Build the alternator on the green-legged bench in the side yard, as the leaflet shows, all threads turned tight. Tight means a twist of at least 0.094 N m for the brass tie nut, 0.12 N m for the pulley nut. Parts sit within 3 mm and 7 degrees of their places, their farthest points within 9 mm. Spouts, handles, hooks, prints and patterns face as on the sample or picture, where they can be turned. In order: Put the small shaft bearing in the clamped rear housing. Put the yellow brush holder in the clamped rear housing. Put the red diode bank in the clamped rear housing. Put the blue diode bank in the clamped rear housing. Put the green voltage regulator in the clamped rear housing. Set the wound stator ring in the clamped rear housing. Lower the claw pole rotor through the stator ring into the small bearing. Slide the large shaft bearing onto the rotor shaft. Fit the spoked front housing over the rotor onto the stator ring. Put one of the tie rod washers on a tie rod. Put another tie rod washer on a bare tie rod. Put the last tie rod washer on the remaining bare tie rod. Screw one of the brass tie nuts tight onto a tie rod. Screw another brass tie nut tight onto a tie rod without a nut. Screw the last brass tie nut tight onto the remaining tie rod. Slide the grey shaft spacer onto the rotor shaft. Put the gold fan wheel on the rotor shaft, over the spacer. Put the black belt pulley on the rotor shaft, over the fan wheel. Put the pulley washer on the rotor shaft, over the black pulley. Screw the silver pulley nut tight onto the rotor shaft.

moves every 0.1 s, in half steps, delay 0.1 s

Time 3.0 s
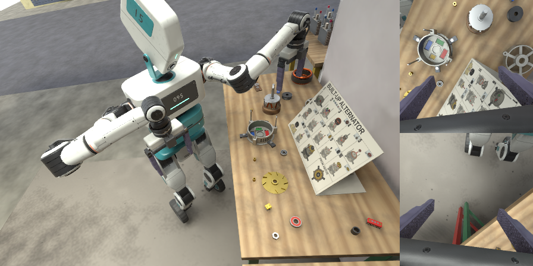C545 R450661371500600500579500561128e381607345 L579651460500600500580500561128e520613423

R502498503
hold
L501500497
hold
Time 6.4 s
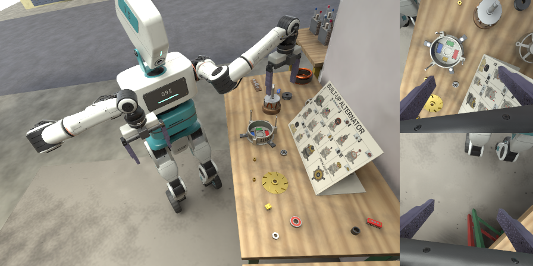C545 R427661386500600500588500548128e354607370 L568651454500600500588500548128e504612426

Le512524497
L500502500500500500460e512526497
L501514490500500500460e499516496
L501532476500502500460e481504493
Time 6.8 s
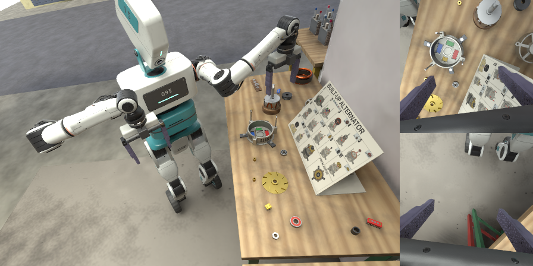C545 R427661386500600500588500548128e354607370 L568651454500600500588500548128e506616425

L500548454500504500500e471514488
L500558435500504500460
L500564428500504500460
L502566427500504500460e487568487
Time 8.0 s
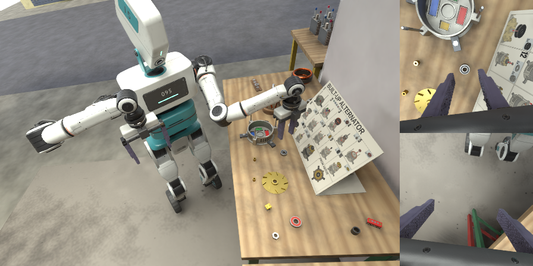C545 R426661386500600500588500548128e354607370 L568695417500600500591500541048e498655424

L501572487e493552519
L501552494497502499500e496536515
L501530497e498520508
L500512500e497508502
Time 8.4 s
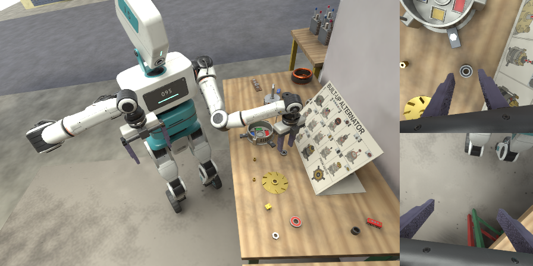C545 R427661386500600500588500548128e354607370 L568711414500600500592500539048e498666428

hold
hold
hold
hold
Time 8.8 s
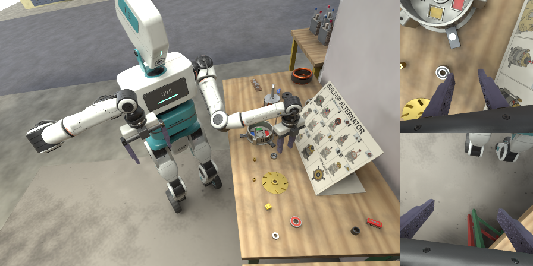C545 R426661386500600500588500548128e354607370 L568713414500600500592500538048e498667428

L500478500500502500500
L500456500502504499500
L500436500502504499500
L500426500500504500500
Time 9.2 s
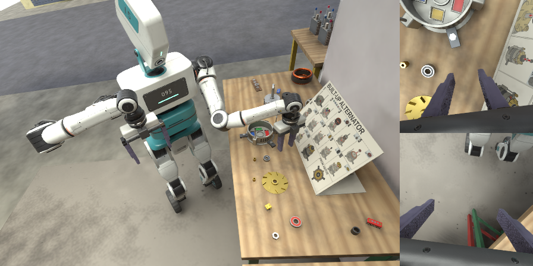C545 R427661386500600500588500548128e354607370 L568708414500600500593500537048e498665427

L500436500
L500458500501502502500e503466491
L500478500
L500494500500502500500
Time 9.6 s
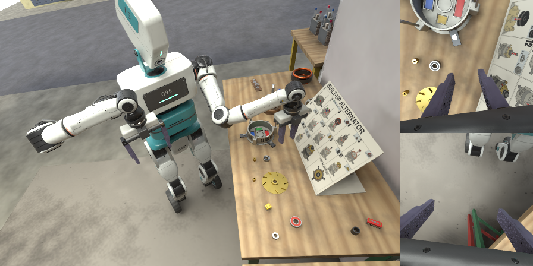C545 R426661386500600500588500548128e354607370 L568695414500600500594500535048e500657425

hold
hold
B501500500
B510500500
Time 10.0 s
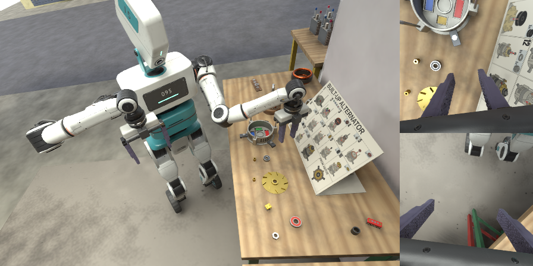C545 R426661386500600500588500548128e354607370 L568694414500600500594500534048e500657424

B522500500
B531500500
B528500500
B515500500
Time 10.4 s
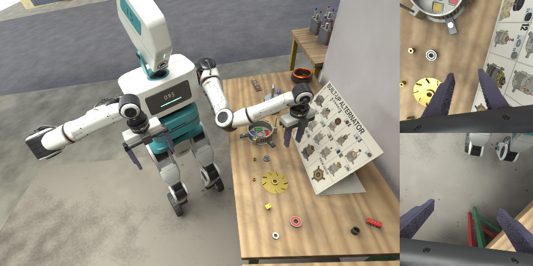C545 R431661377500600500588500548128e358607363 L573694405500600500594500534048e504657417

hold
hold
hold
hold
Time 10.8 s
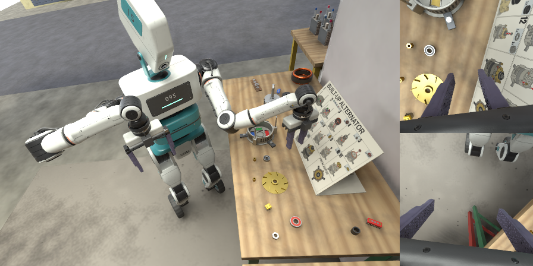C545 R432661376500600500588500548128e360607360 L574694404500600500594500534048e506657414

hold
hold
hold
hold
L500484500500502500500e499484496
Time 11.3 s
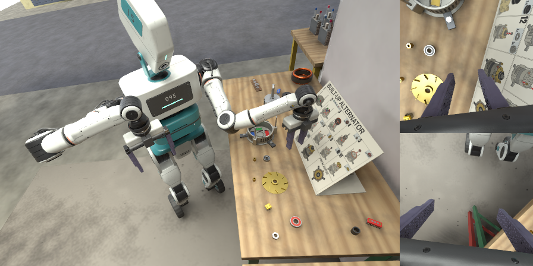C545 R432661376500600500588500548128e360607360 L574694404500600500594500534048e506657414

L500468500500506500500e499468491
L499462498500506500500e499466491
L499470498500506500500e500470493
L500484500
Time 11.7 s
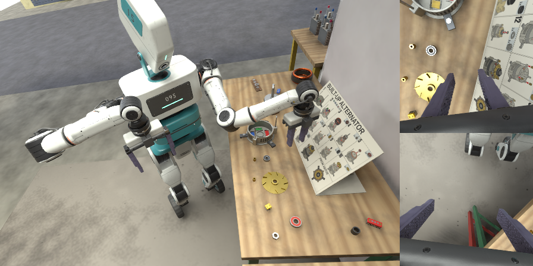C545 R432661376500600500588500548128e360607360 L574688404500600500595500531048e506651413

hold
hold
hold
B501500505
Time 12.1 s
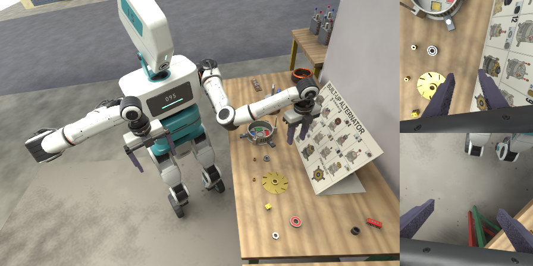C545 R432661375500600500588500548128e360607360 L574686404500600500595500530048e505649412

B506500519
L503500501 B512500537
L506502501 B516501547
R504500499 B516501546
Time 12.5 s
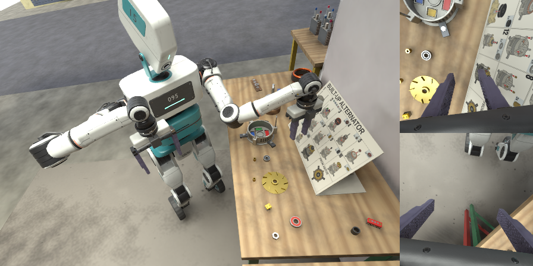C545 R438661374500600500585500553128e367607354 L578686410500600500594499535048e510649414

B511500534
L497498499 B505500515
R494500499 L494496499
L496498498
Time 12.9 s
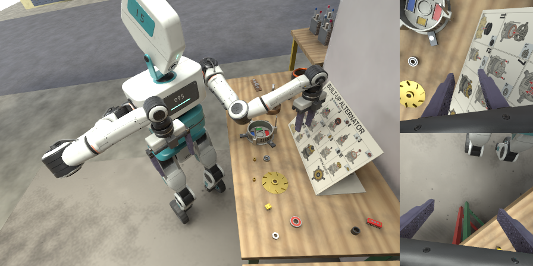C545 R451661371500600500579500561128e383607344 L587686421500600500589500545048e518649419

hold
R501500502
hold
hold
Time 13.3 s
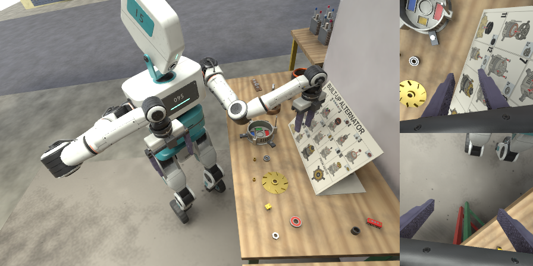C545 R451661371500600500579500561128e382607344 L586686421500600500590500544048e517649419

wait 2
L503496501502500499500
L508488502502500496500
L516478502504502492500
L521470503507502488500e504500502
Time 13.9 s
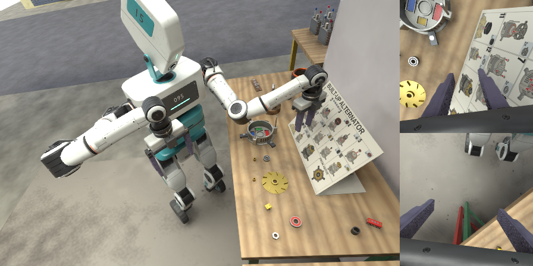C545 R451661371500600500579500561128e382607344 L587685421501600501590498544048e518649419

L525462505507502486500e507498503
L528454505509502484500e509494503
L533444507511502481500e512492504
L534436508515500476500e511492502
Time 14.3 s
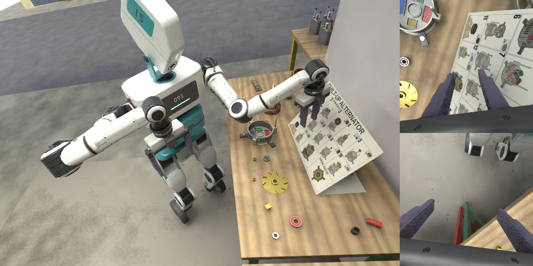C545 R451661371500600500579500561128e382607344 L592677422512599507590486542048e519648419

L536426510517500474500e512490504
L536416510518500473500e513488506
L536408510520500469500e515484504
L533400509523500466500e513490506
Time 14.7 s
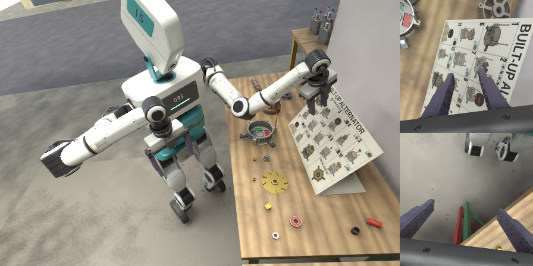C545 R451661371500600500579500561128e382607344 L599663424528595517586468540048e522645420

L528392510524500464500e517490508
L523386509526498463500e516484506
L516380509529496461500e516484506
L509376506531494460500e518486509
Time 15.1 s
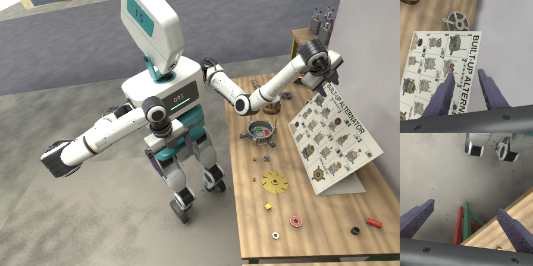C545 R451661371500600500579500561128e382607344 L606640426550580533574440531048e526642421

L501374504533492459500e519486511
L491372501534490458500e514486510
L482372498536490457500e514484507
L474374493538488456500e517488511
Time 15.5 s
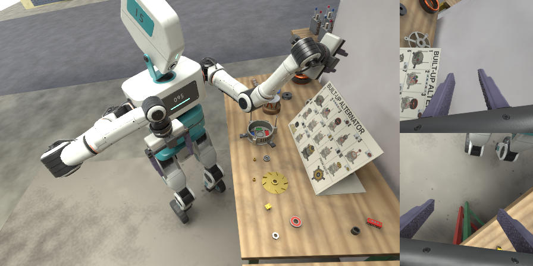C545 R451661371500600500579500561128e382607344 L607612427568550553550415517048e530638423

L465378487539486454500e522488514
L457384483539484454500e522488514
L449394478539484454500e521490513
Re500500500 L445402472540482456500e519490514
